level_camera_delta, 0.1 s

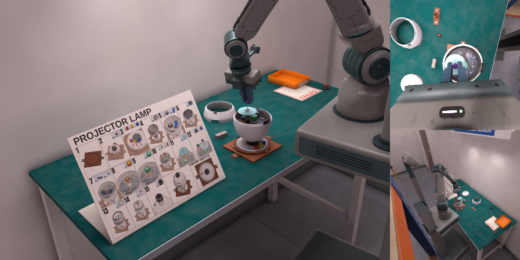R 147 607 1312, 20 95 25, 80 -1 -60, 12. Base. Camera 790, -2 48 88, 100 5 0

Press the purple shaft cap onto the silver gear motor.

R500504501495500503488 B500500500
